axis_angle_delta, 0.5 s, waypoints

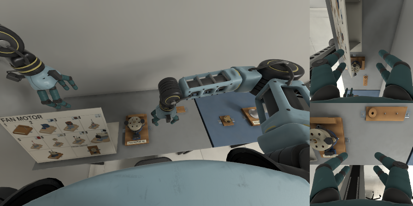R 321 -83 979, 0 1 -100, -1 -100 -1, 60, tips 19 -38 131, 19 38 131, -19 38 131, -19 -38 131. L 420 311 1115, 0 0 -100, 100 -3 0, 77, tips 18 47 131, 19 -47 131, -19 -47 131, -19 46 131. Base. Head -8 57. Camera 122 -9 1453, 53 -7 -84, -14 -99 0

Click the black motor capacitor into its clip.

right position: 0.1 -0.3 0.1; rotation: -0.48 0.87 -0.08 0.5; gripper: 6.0; thumb: 0.0 0.0 0.0; middle: 0.0 0.0 0.0; ring: 0.0 -0.1 0.0
left position: 0.0 0.1 0.0; gripper: 7.7; thumb: 0.0 0.0 0.0; index: 0.0 0.0 0.0; middle: 0.0 0.0 0.0; ring: 0.0 0.0 0.0
